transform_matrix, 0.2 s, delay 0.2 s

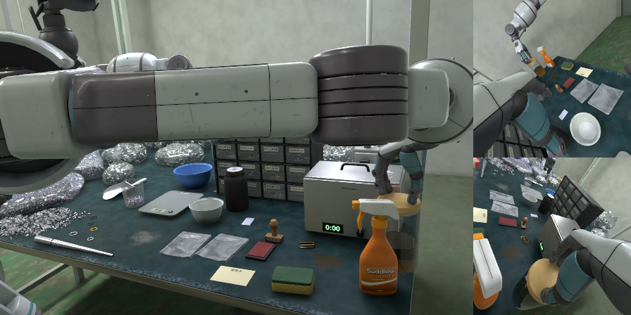R 842 -110 930, 0 0 -100, -14 99 0, 61, tips 21 17 153, 30 97 155, 6 99 154. L 493 420 1020, -1 0 -100, -43 90 0, 119, tips 21 14 152, 30 -128 154, 6 -130 154. Camera 210 -842 1293, 29 92 -27, 95 -32 -7
right matrix: -0.990 -0.138 0.004 0.842 -0.138 0.990 0.005 -0.110 -0.005 0.004 -1.000 0.930; gripper: 0.061; thumb: 0.021 0.017 0.153; index: 0.030 0.097 0.155; middle: 0.006 0.099 0.154
left matrix: -0.905 -0.425 -0.007 0.493 -0.425 0.905 0.000 0.420 0.006 0.003 -1.000 1.020; gripper: 0.119; thumb: 0.021 0.014 0.152; index: 0.030 -0.128 0.154; middle: 0.006 -0.130 0.154

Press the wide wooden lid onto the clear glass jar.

right matrix: -0.990 -0.141 0.002 0.843 -0.141 0.990 0.003 -0.111 -0.003 0.002 -1.000 0.934; gripper: 0.058; thumb: 0.022 0.021 0.153; index: 0.031 0.100 0.155; middle: 0.006 0.098 0.154
left matrix: -0.905 -0.425 -0.009 0.496 -0.425 0.905 0.000 0.419 0.008 0.004 -1.000 1.019; index: 0.030 -0.130 0.154; middle: 0.006 -0.130 0.155
